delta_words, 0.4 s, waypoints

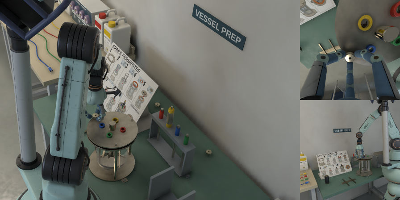R -143 1020 1084, -1 100 0, -30 0 -95, 27, tips 0 -21 147, 19 11 147, -19 11 147. Base. Camera 2036, 5 65 76, 100 -8 0

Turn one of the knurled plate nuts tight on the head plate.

R tipaway 0 close 21t500511496i488492495m512494495 B500500500
